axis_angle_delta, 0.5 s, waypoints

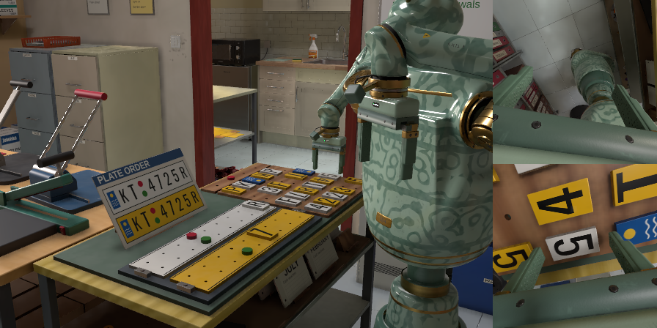R -51 -596 59, 2 0 -100, 55 -83 1, 90. L 364 266 357, 0 0 -100, 0 -100 0, 110. Base. Camera 946 1026 629, -37 -89 -28, -92 39 -1

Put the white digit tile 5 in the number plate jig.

right position: -1.2 -0.3 -1.1; rotation: -0.01 0.99 0.16 0.3
left position: 0.0 0.0 0.0
base: 0.0 0.0 0.0
